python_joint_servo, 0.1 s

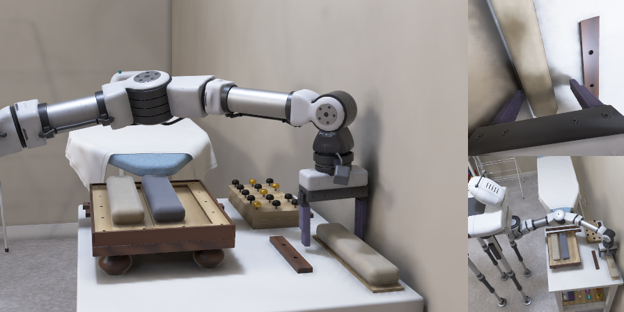R joints -6 104 104 52 72 86 -133, 890 -217 26, 5 0 -100, -100 0 -5, 91. Torso joints 487. Base. Camera 464 -1185 384, 24 95 -20, 97 -24 2
arm.servo_j([-0.112, 1.822, 1.818, 0.903, 1.261, 1.503, -2.323])
arm.gripper.move(0.091)
torso.move(0.487)
base.move(0.000, 0.000, 0.000)

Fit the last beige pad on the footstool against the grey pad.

arm.servo_j([-0.115, 1.824, 1.818, 0.909, 1.263, 1.499, -2.326])
arm.gripper.move(0.051)
